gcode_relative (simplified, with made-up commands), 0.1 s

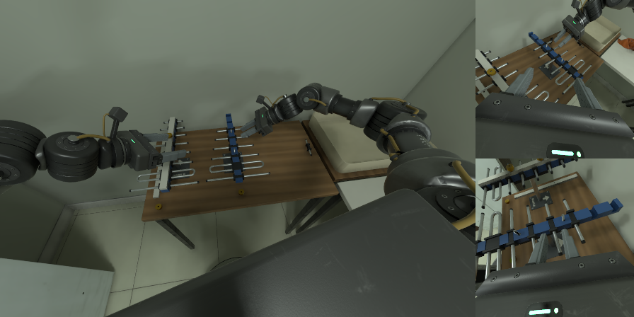R 605 -235 178, 28 75 -60, 94 -33 2, 28. L 489 36 320, 36 -77 -52, -90 -43 0, 80. Base. Head -21 53. Camera 121 -26 684, 57 -21 -80, -35 -94 0

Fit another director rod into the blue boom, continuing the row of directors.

T1 G91 G1 X-5.0 Y-11.5 Z1.2 A0.7 B-0.2 C-4.2 S28.3
